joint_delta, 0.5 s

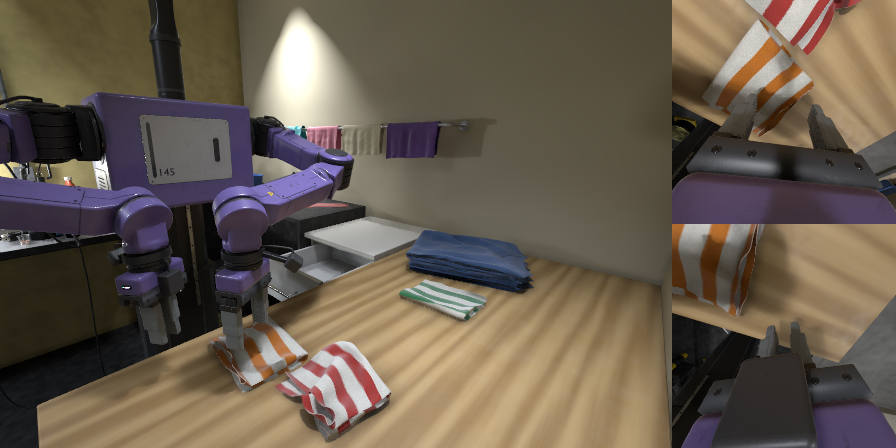R joints 81 60 74 133 -89 -87 74, 359 -169 907, 6 4 -100, 49 -87 0, 20. L joints 75 8 86 85 -74 -99 -44, 456 -62 907, 0 -1 -100, 46 -89 1, 72. Torso joints 829. Base. Camera 898 -303 1230, -66 70 -26, 73 69 1

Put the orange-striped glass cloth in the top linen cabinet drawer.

R500500500500500500500500 L513540466554494527752500
